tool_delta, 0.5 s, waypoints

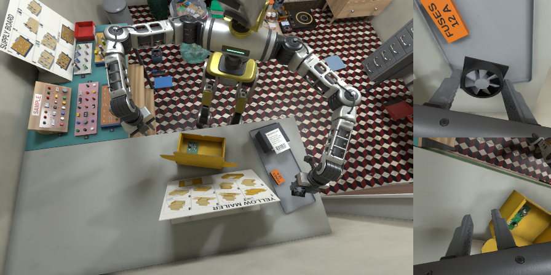R -227 745 281, 14 99 -2, 78 -10 62, 28. L 444 845 47, -3 97 -24, 99 0 -14, 59. Base. Camera 935, 3 95 32, 100 -3 0

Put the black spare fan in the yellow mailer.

R500500500 L541418458500500500497
